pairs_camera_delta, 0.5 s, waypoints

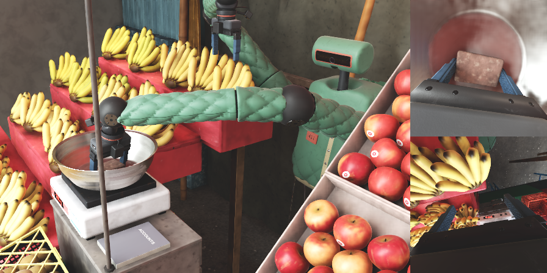R 71 -291 1512, -1 92 39, 58 32 -75, 110. L -294 101 1302, -20 81 56, 72 -27 64, 90. Camera 732, 1 -92 -39

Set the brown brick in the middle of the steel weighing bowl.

R: position x=+0 y=+0 z=+0 rotation rx=+0.0 ry=+0.0 rz=-0.1 | L: position x=+0 y=+1 z=+1 rotation rx=-0.2 ry=-0.1 rz=+0.3 grip=+20
